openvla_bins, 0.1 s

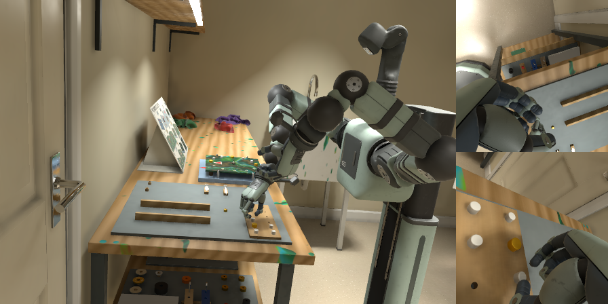R 74 199 1180, -10 97 24, -69 11 -71, 11, tips 14 23 90, 15 57 91, 5 37 62, -8 34 55. L 79 22 904, -62 -1 78, -6 -100 -6, 25, tips 12 -21 105, 18 -58 106, 4 -58 106, -10 -58 102. Base. Camera 500, 9 -97 -24

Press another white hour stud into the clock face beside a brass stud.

128 131 128 128 128 128 17 128 129 128 128 126 128 128 128 128 128 128 128 128 128 128 128 128 128 79 128 128 128 128 128 128 128 128 128 128 128 128 128 128 128
